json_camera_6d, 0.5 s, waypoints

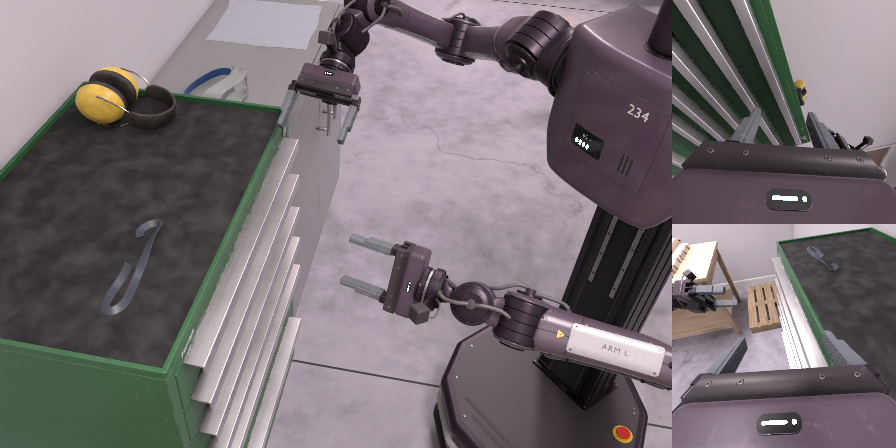R -45 -178 1248, -33 91 -25, -93 -28 23, 110. L 28 62 1108, -90 -30 31, 19 -92 -34, 66. Camera 880, 3 -74 -67
{"right": {"position": [-0.045, -0.178, 1.248], "rotation": [-0.144, -0.306, -0.941, -0.932, -0.277, 0.233], "gripper": 0.110}, "left": {"position": [0.028, 0.062, 1.108], "rotation": [-0.386, 0.253, -0.887, 0.189, -0.919, -0.344], "gripper": 0.066}}

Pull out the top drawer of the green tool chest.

{"right": {"position": [-0.045, -0.179, 1.248], "rotation": [-0.143, -0.307, -0.941, -0.932, -0.278, 0.232], "gripper": 0.110}, "left": {"position": [-0.089, 0.035, 1.177], "rotation": [-0.192, 0.655, -0.730, 0.028, -0.740, -0.672], "gripper": 0.066}}
